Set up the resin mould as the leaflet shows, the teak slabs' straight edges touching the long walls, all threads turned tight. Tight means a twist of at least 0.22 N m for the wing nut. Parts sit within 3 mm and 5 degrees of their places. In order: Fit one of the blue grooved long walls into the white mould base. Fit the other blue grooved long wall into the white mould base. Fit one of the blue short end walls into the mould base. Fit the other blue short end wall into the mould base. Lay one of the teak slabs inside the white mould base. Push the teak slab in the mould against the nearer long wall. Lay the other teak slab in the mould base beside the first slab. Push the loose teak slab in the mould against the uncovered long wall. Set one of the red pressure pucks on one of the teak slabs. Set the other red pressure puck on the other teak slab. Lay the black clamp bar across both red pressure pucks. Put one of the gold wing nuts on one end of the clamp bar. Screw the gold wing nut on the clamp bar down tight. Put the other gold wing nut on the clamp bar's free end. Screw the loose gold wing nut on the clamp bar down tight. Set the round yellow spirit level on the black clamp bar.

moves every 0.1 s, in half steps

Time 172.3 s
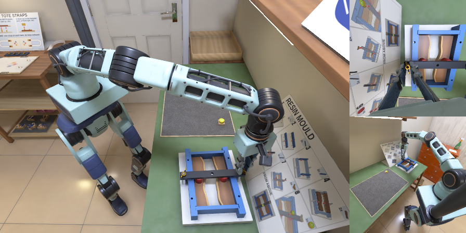C544 R551648340500600501404501471015e468562362

R494508494
R493510495
R493510499
R495510503
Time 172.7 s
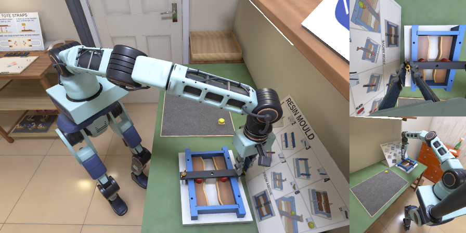C544 R551648340501600501404501471015e467561362

R498510505
R499510507
R500510509
R501510511
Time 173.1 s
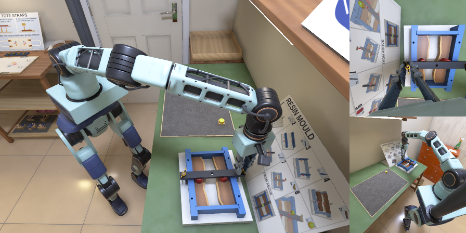C544 R551648340500600500404500471015e467561362

R506510510
R507510508
R500506504
R499502503
